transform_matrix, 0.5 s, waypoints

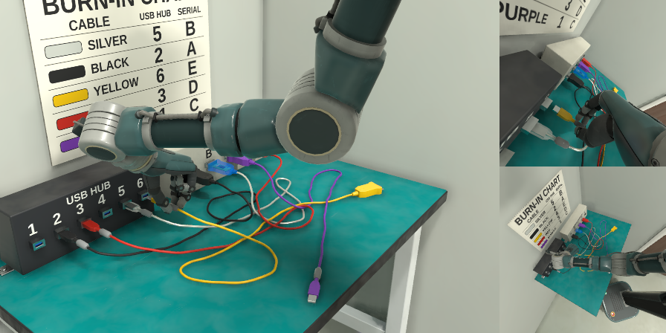R 358 -490 59, -8 -12 -99, -66 -73 14, 8, tips 15 34 124, 23 58 126, 6 57 125, -10 43 56, -22 42 51. Base. Camera 260 335 486, -5 -92 -40, -100 5 0
matrix: 0.743 -0.664 -0.083 0.358 -0.669 -0.734 -0.119 -0.490 0.018 0.143 -0.989 0.059; gripper: 0.008; thumb: 0.015 0.034 0.124; index: 0.023 0.058 0.126; middle: 0.006 0.057 0.125; ring: -0.010 0.043 0.056; little: -0.022 0.042 0.051
base: 0.000 0.000 0.000

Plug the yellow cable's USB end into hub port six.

matrix: 0.761 -0.645 -0.071 0.361 -0.649 -0.752 -0.118 -0.492 0.023 0.136 -0.990 0.059; gripper: 0.000; thumb: 0.016 0.051 0.118; index: 0.022 0.049 0.122; middle: 0.005 0.049 0.121; ring: -0.010 0.042 0.056
